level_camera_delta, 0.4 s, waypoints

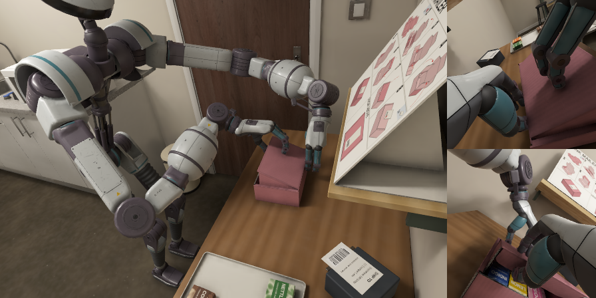R 97 628 837, 44 88 -18, 81 -48 -33, 34, tips 22 32 153, 29 85 154, 6 88 154. L 210 674 793, -10 99 -3, 23 5 97, 24, tips 22 -36 153, 30 -80 155, 6 -80 154. Base. Camera 1576, -9 58 81, 99 16 0

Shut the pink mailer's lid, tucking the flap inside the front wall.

R500505501500500499502t500497500i500501500m500499500 L500501500500500500501t500501500i500499500 B500500500
